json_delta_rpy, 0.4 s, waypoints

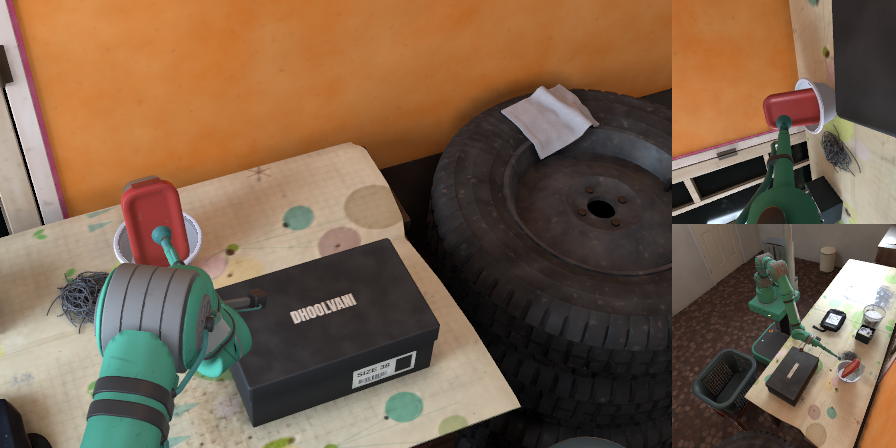R 304 731 144, -1 96 -29, 0 -29 -96, 40. Camera 130 -329 1356, 28 60 -75, 92 -39 3

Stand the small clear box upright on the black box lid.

{"arm": {"position": {"x": 4.0, "y": 67.1, "z": -22.3}, "rotation": {"roll": -0.1, "pitch": -0.1, "yaw": -1.1}}}
